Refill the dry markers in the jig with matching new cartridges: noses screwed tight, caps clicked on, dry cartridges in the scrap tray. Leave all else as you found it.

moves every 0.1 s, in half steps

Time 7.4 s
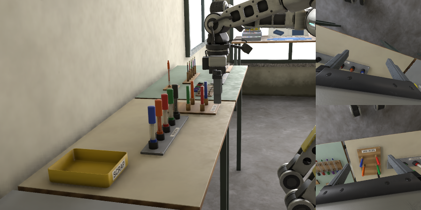C516 R561566619500600500480500402110e603526676 L542573512500600500480500402110e601498476

hold
hold
L499500498498502501500
L495502497498506504500
L492502496496510508500
L488502495495514509500
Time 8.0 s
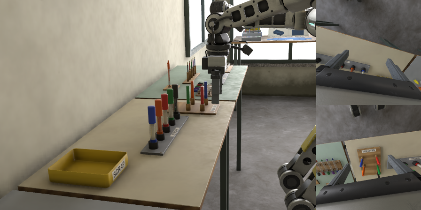C516 R561566619500600500480500402110e603526676 L540573512496600498475497403110e601498475

L484500493493518511500
L481502493492522515500
L476500494490526519500
L474498493488530520500
L471496496487534522500
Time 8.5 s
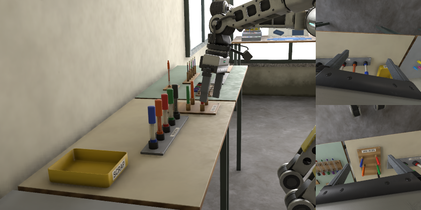C516 R561566619500600500480500402110e603526676 L534573510479597492454482413110e602498475

L467494498485540523500
L466490503482544525500
L467486507481548527500
L465482514478552526500
L465478521476556528500
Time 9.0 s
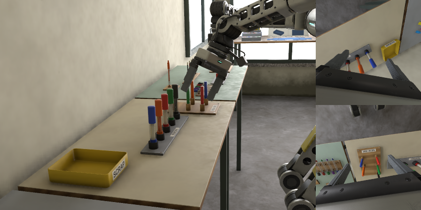C516 R561566619500600500480500402110e603526676 L525569512451587491429454447110e604498474

L469474531473562530500
L474472540472566531500e510492497
L481468549468570534500
L489464559467572535500
L491452557468572540500
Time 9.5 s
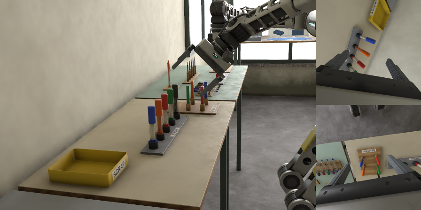C516 R561566619500600500480500402110e603526676 L519560525426566509435425513110e606497472

L487430537475564545500e535504476
L485414510486550546500e548508467
L489412496492540543500e551516465
L497416497492538543500e550526466
L507420502490538545500e545530470
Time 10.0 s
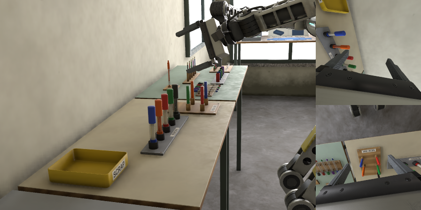C516 R561566619500600500480500402110e603526676 L517538528415535539484412544110e618500464

L518426509486538546500e541538471
L527434517484540547500
L535442523484540547500
L541448531482542547500
L550456539478544549500
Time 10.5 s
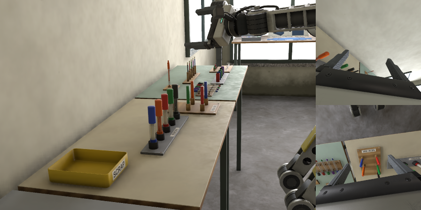C516 R561566619500600500480500402110e603526676 L526521534427507567542426553110e627512458

L557466544478544552500
L562476550478544552500e498556491
L568484553477544550500e488556495
L571492558475546552500
L574500558475548555500
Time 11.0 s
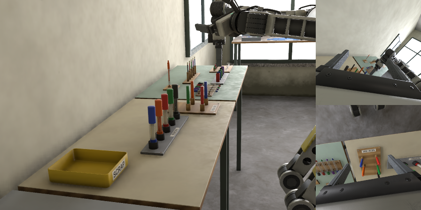C516 R561566619500600500480500402110e603526676 L545516548461496592589471536110e625526456

L575510555474548556500
L576518551472548554500e465532511
L574524548472548554500e462516514
L570530543472548554500e459514516
L565538537470546554500e456508519
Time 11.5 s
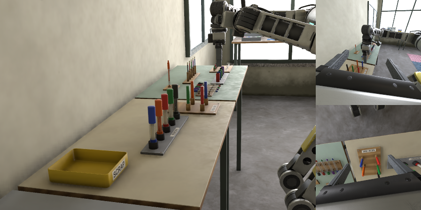C516 R561566619500600500480500402110e603526676 L565523562504513599596526492110e615534460

L560540528468546552500e455504522
L552542519468546550500e454498523
L541546512468546550500e454494526
L532546504467544548500e455488527
L526544497467542545500e461480525
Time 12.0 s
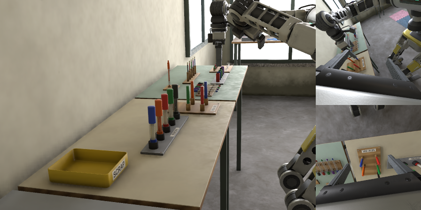C516 R561566619500600500480500402110e603526676 L577535565529551581562555444110e603533466

L518540490465540542500e464476522
L508536485465538539500e464474525
Re501500502 L499530480467534538500e469470526
L494526477465532537500e474466525
L491520474466530534500e477468522
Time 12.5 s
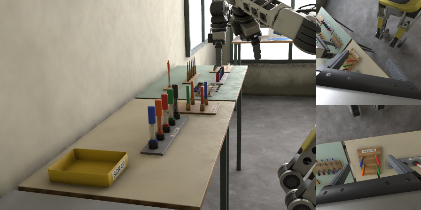C516 R561566619500600500480500402110e603526676 L577544560526583549517546413110e595525473

L487514472467526530500e481468521
L483506470469522526500e486468517
L481502471471520524500e487468519
L481498474471518522500e488468517
L482496476474514519500e490474516
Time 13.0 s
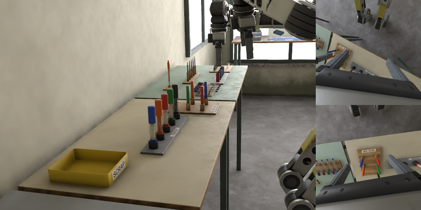C516 R561566619500600500480500402110e603527676 L573545552512598519490520402110e590517478

L484494477477512516500e495478509
L488494479480510514500e496478511
L489492483483508511500e498482507
L491492486486506509500e498486507
L491494489489504506500e498488507
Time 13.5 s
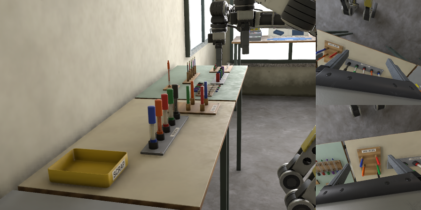C516 R561566619500600500480500402110e603527676 L569543547502600502481502402110e589511481

L495496494494504505500
L497498497
hold
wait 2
B500500501
B501500507
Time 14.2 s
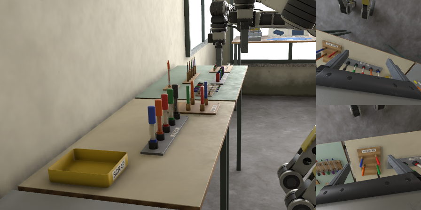C516 R561566619500600500480500402110e603527676 L569543547500600500480500402110e589510481

B503500516
B504500525
R499500498 L500500497 B505500534
B507500543
B509500551
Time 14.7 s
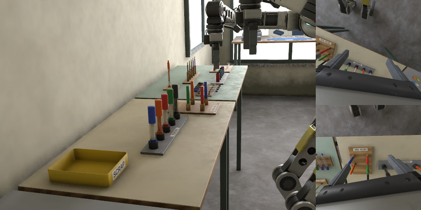C516 R554566606500600500493500400110e590527669 L571543535500600500493500400110e598510473

R499500498 B510501558
B510501564
R500500497 B511501569
B512501573
L500500500 B512501576
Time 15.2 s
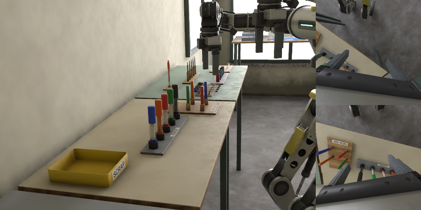C516 R545566576500600500519500402110e565527647 L580543512500600500519500402110e621510460

B512501579
B513501581
B513501580
B513501579
B512501577
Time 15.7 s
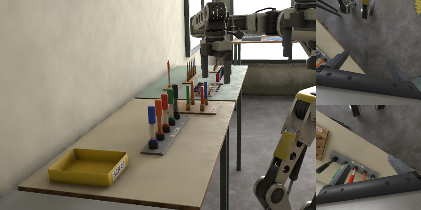C516 R545566539500600500547500412110e542527613 L598543489500600500547500412110e653511452

B512501574
B511500569
B510500564
B509501558
B508501551
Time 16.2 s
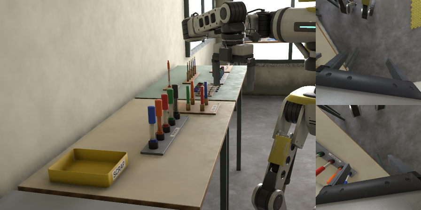C516 R554566511500600500568500426110e532527580 L617543475500600500568500426110e680510453

R500500500 B507500543
B506500534
L498500501 B504500526
R498500501 B503500517
L498500501 B501500507
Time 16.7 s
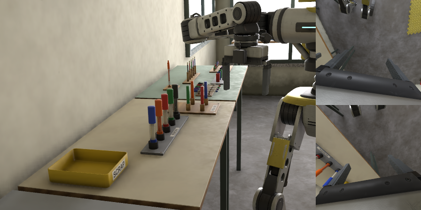C516 R559566500500600500575500434110e530527565 L626543471499600500575500434110e693511456

B507500496
B519500485
B535499475
R496504498 B547498466
R496502501 L496502498 B554498461
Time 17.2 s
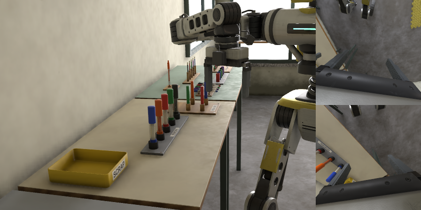C516 R542566496500600500569500428110e521527563 L605543461499600500569500428110e675510443

L497500500 B554499461
B548499465
B537499473
B523499483
R503498500 L504498502
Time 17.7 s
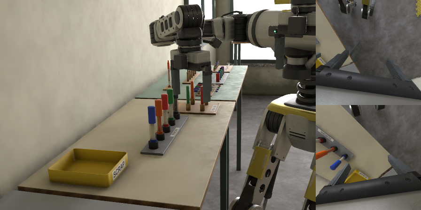C516 R519566492500600500561500421110e504527561 L579543451500600500561500421110e643510424

R504498499 B500500499
hold
B502500499
B504500497
B505500496
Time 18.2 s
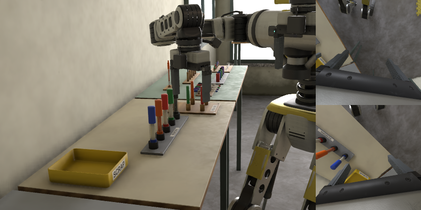C516 R519566492500600500561500421110e503527561 L579543451500600500561500421110e642510423

B506500496
B507500496
B507500495
B507500495
B508500494
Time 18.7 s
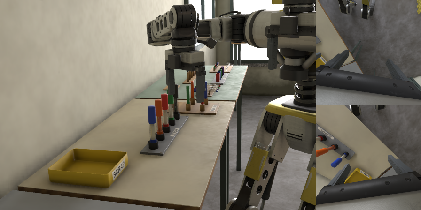C516 R515566492500600500559500420110e501527561 L574543449500600500559500420110e637510421

B509500494
B509500493
B509500493
B510500493
B511500493
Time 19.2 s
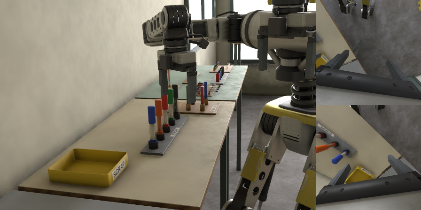C516 R510566491500600500557500418110e497527561 L567543447500600500557500418110e630510417

B511500492
B510500492
B510500492
B511500492
B511500492
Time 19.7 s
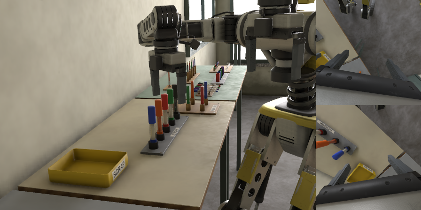C516 R504566491500600500555500417110e493527561 L560543446500600500555500416110e621510413

B510500493
B510499493
B510499493
B509500493
B508500493
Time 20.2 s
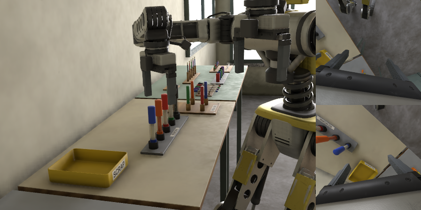C516 R497566491500600500552500415110e489527561 L552543444500600500552500415110e613510410

B508500494
B508500495
B507500495
B506500495
B505500496
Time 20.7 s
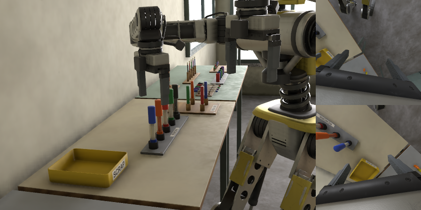C516 R493566491500600500551500414110e486527562 L547543443500600500551500414110e607510408

B505500497
B504500498
B503500498
hold
hold
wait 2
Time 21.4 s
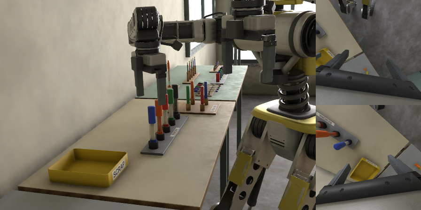C516 R492566491500600500550500414110e485527562 L545543442500600500550500413110e604510407

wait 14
B500500499
B500500493
B500500483
B500500472
R498500501 L498500501 B500500461
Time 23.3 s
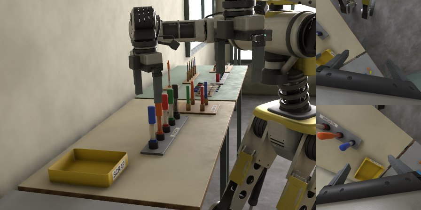C516 R489566498500600500545500411110e486527567 L540543446500600500545500410110e598510407

L498500501 B500500451
R500500503 B500500443
L498500501 B500500436
B500500430
B500500426
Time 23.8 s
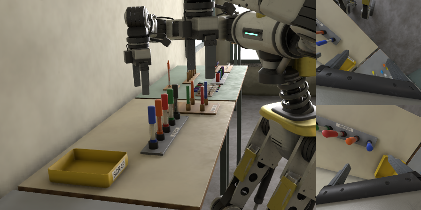C516 R484566525500600500522500402110e497527591 L520543462500600500522500402110e570510410

B500500424
B500500423
B500500423
B500500426
B500500430
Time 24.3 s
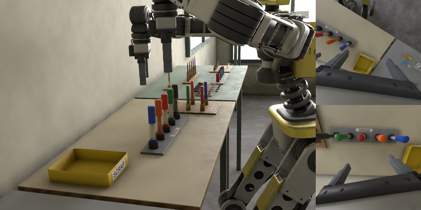C516 R486566558500600500493500400110e518527618 L503543487500600500493500400110e535510423

R500500500 B500500436
B500500443
B500500452
B500500462
B500500472
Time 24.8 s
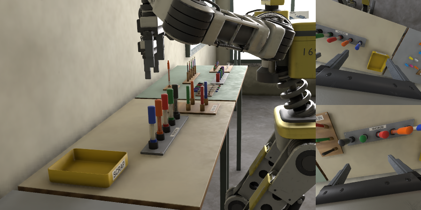C516 R493566578500600500475500403110e537527632 L496543506500600500475500403110e514510438

R499500498 L500500497 B500500483
R497500497
hold
hold
hold
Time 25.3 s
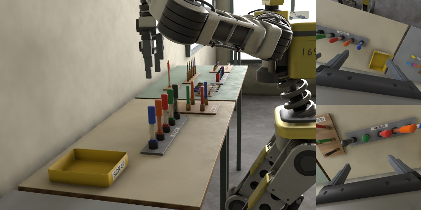C516 R493566580500600500473500404110e539527633 L496543507500600500473500404110e511510440

R504502499500500500460 L498504504500502500460
R519516492500500500460e506490508 L490528519500510500460
R540532485500502500460e511494517 L477556538500520500460
R557548481500502500478e513514518 L467576554500528500460
R562564477500502500500 L462588563500532500500
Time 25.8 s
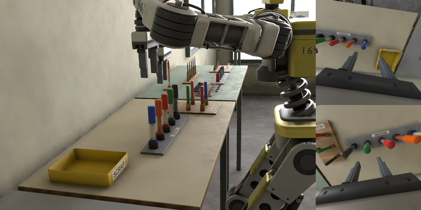C516 R503575576500600500472500404048e541527636 L490556516500600500457500410046e507513446

R544572484 L462592563500532500500
R522566492499502498500 L465582558500530500500
R510554497 L475564545501522502500
R503538497500502500500 L483542530501514502500
R500520500 L490520513
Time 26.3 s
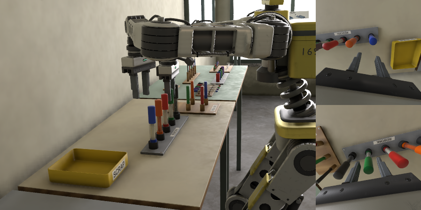C516 R508589574500600500470500405048e543535637 L483573528501600500439500421040e500522458

R500506500
hold
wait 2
R500500500500500500460
R500500500500500500460
R500500500500500500460
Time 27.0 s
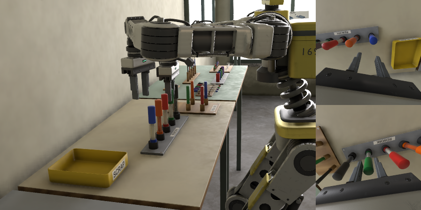C516 R508590574500600500470500405023e543536637 L483573528500600500439500420040e500523458

R500500500500500500477
R500498500
R498492501500508500500
R498482501500516500500
R498472501498522501500
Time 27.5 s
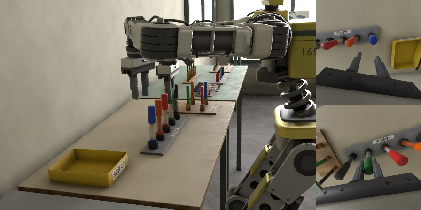C516 R508587574500600500463500407023e543535637 L483573528500600500439500420040e500523458

R500472500500522500500
R500478500500522500500
R500480500500520500500
R500488500500512500500
hold
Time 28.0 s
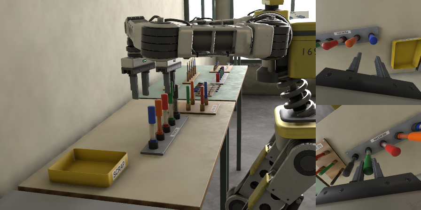C516 R508582574500600500448500414023e543533638 L483573528500600500439500420040e500522458

hold
R501470502500496500500
R509444505500494500500
R535450517500492500500
R562474531500490500500
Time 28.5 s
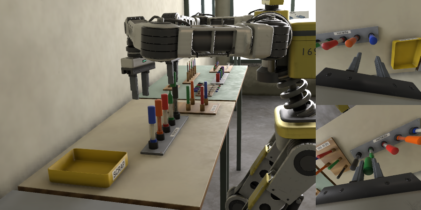C516 R513573577500600500453499412023e544529640 L483574528500600500439500420040e500523458

R583504540500490500500
R591532544502490499500
R580560540500488497500
R562578531500488497500
R545594523500488500500 L500500500
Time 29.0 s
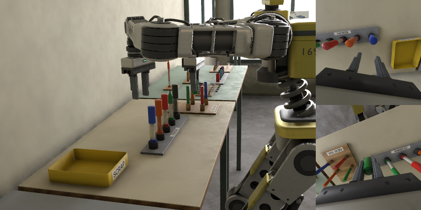C516 R533587587500600500462500407023e560535653 L483573528500600500439500420040e500523458

R531606516500488500500e536544515
R519606507500490500500e522542505
R508598504500490500500
R504572502
R503544500
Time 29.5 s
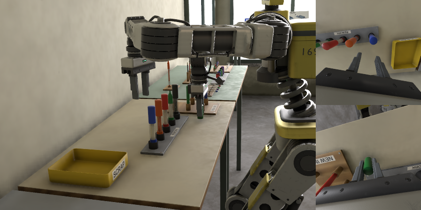C516 R537612589500600500470500405023e566546654 L483573528500600500439500420040e500523458

R500518500
R499504498500498500500
hold
hold
R500500500
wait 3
R500500500500500500525
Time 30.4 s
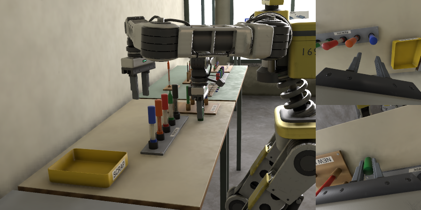C516 R537613589500600500471500404023e566547654 L483573528500600500439500420040e500523458

hold
hold
hold
R500498500500500500492
R498474501
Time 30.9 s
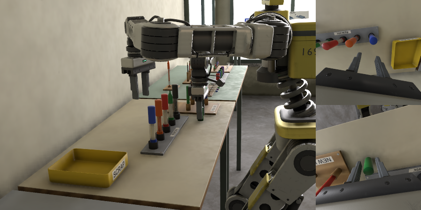C516 R537612589501600500471500404040e566547654 L483573528500600500439500420040e500523458

R497440503 L501500502
R498410510 L514500523
R495394519 L529502554
R493396535 L544502583
R490408550 L552502600
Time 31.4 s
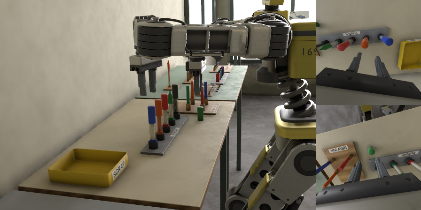C516 R536587595500600500471500404040e569536657 L490574542500600500439500420040e497522467

R484434568 L557504606
R481460583 L557504606
R479480593 L557510603
R480492595 L555520600
R484498578 L543540576
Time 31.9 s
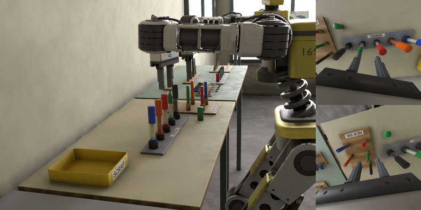C516 R531579618500600500471500404040e585530663 L506577570500600500439500420040e496523496

R488500554 L527560548
R492500528 L511562522
L502550506
L500528500
R500500500 L500510500
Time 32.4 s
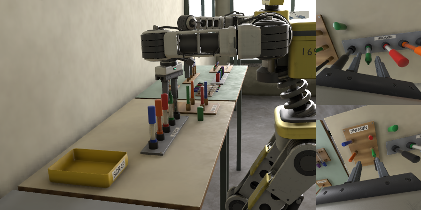C516 R529578623500600500471500404040e589530664 L508590574500600500439500420040e498530503

hold
hold
L499498498498500501500
L497498500498500501460
hold
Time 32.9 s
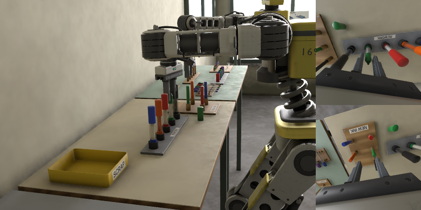C516 R529579623500600500471500404040e589530664 L508589574500600500439499420017e498530503

hold
hold
L499500498500494500500
L499500498500466500500
L499500498500434500500
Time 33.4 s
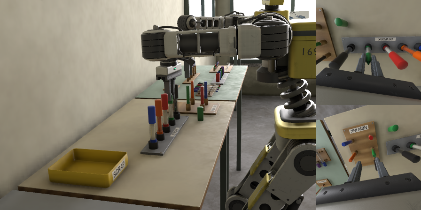C516 R529578623500600500471500404040e589530664 L508589574500600500454500411017e498530503

L499500498500420500500e499492496
L499500498500418500500
L500500500500416500500
L500500500501422502500
L500500500501446502500
